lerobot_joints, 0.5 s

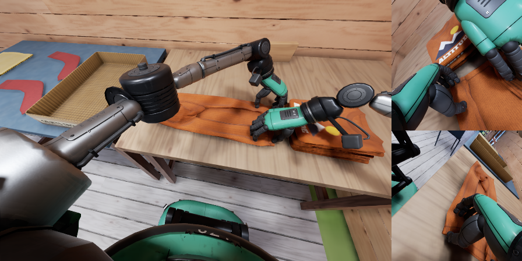R joints 95 69 -98 115 113 -53 -56, 421 -160 817, 0 2 -100, 1 100 2, 46, tips 15 16 124, 21 77 126, 4 77 125, -13 77 122, -28 79 110. L joints 89 -9 -81 37 105 -65 -60, 565 -172 824, 0 -2 -100, 13 99 -2, 46, tips 15 -16 124, 21 -77 126, 4 -77 125, -12 -78 121, -28 -80 109. Torso joints 187. Base. Head 11 46. Camera 160 16 1218, 53 14 -84, 20 -98 -4
{"right_j1.pos": 94.5, "right_j2.pos": 69.2, "right_j3.pos": -97.7, "right_j4.pos": 115.4, "right_j5.pos": 113.4, "right_j6.pos": -52.7, "right_j7.pos": -56.1, "right_grip.pos": 48, "right_thumb_x.pos": 15.1, "right_thumb_y.pos": 16.3, "right_thumb_z.pos": 123.9, "right_index_x.pos": 21.1, "right_index_y.pos": 77.0, "right_index_z.pos": 125.7, "right_middle_x.pos": 4.0, "right_middle_y.pos": 77.2, "right_middle_z.pos": 125.2, "right_ring_x.pos": -12.8, "right_ring_y.pos": 77.5, "right_ring_z.pos": 121.9, "right_little_x.pos": -27.9, "right_little_y.pos": 79.3, "right_little_z.pos": 109.5, "left_j1.pos": 88.8, "left_j2.pos": -8.9, "left_j3.pos": -80.6, "left_j4.pos": 37.5, "left_j5.pos": 105.4, "left_j6.pos": -64.8, "left_j7.pos": -59.7, "left_grip.pos": 48, "left_thumb_x.pos": 15.2, "left_thumb_y.pos": -16.1, "left_thumb_z.pos": 124.1, "left_index_x.pos": 21.1, "left_index_y.pos": -76.9, "left_index_z.pos": 125.8, "left_middle_x.pos": 3.8, "left_middle_y.pos": -77.1, "left_middle_z.pos": 125.0, "left_ring_x.pos": -12.4, "left_ring_y.pos": -77.8, "left_ring_z.pos": 121.3, "left_little_x.pos": -27.8, "left_little_y.pos": -80.3, "left_little_z.pos": 109.1, "t1.pos": 186.8, "forward.pos": 0.0, "left.pos": 0.0, "turn_left.pos": 0.0, "pan.pos": 11.5, "tilt.pos": 45.9}

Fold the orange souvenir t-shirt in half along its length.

{"right_j1.pos": 94.5, "right_j2.pos": 69.0, "right_j3.pos": -97.9, "right_j4.pos": 115.0, "right_j5.pos": 113.3, "right_j6.pos": -52.8, "right_j7.pos": -56.1, "right_grip.pos": 49, "right_thumb_x.pos": 14.8, "right_thumb_y.pos": 17.0, "right_thumb_z.pos": 123.6, "right_index_x.pos": 20.4, "right_index_y.pos": 77.8, "right_index_z.pos": 124.7, "right_middle_x.pos": 4.5, "right_middle_y.pos": 78.1, "right_middle_z.pos": 126.2, "right_ring_x.pos": -12.7, "right_ring_y.pos": 77.2, "right_ring_z.pos": 121.9, "right_little_x.pos": -27.8, "right_little_y.pos": 79.5, "right_little_z.pos": 109.5, "left_j1.pos": 88.1, "left_j2.pos": -10.9, "left_j3.pos": -80.2, "left_j4.pos": 33.8, "left_j5.pos": 105.4, "left_j6.pos": -65.0, "left_j7.pos": -62.3, "left_grip.pos": 47, "left_thumb_x.pos": 15.4, "left_thumb_y.pos": -15.9, "left_thumb_z.pos": 124.3, "left_index_x.pos": 21.4, "left_index_y.pos": -76.2, "left_index_z.pos": 125.2, "left_middle_x.pos": 4.0, "left_middle_y.pos": -77.4, "left_middle_z.pos": 125.0, "left_ring_x.pos": -12.4, "left_ring_y.pos": -77.9, "left_ring_z.pos": 121.3, "left_little_x.pos": -27.7, "left_little_y.pos": -80.5, "left_little_z.pos": 109.1, "t1.pos": 186.5, "forward.pos": 0.0, "left.pos": -0.1, "turn_left.pos": 0.0, "pan.pos": 11.5, "tilt.pos": 45.8}
